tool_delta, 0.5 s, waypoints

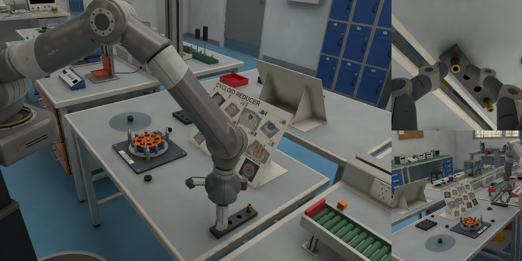R 84 663 661, 0 100 6, 3 -6 100, 25, tips 0 -25 175, 30 125 157, 0 23 178, -30 124 157. Base. Camera 722, 1 48 87, 100 -2 0

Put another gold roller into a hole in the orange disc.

R500500507500500500493t500504500i500500501m500496500r500500500 B500500500
